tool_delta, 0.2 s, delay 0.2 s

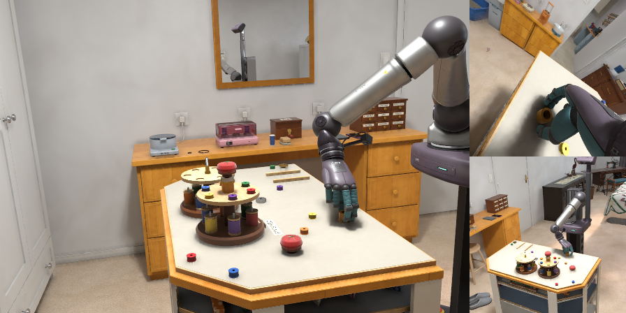R 262 398 1018, 0 100 1, 7 1 -100, 43, tips 15 18 124, 23 75 125, 6 76 125, -10 40 66, -22 39 59. Base. Camera 432, -1 23 97, 100 5 0

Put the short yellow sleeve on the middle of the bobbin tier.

R500500500500500500480t500512500i500489500m500489500r500500500l500500500 B500500500
